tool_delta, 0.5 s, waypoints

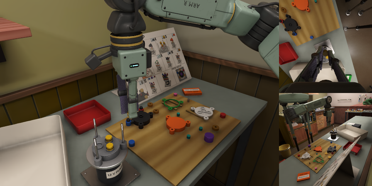R -26 246 382, 0 100 0, 33 0 -94, 14. Base. Camera 1237, -1 47 88, 100 2 0

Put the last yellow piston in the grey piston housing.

R417492535500499470494
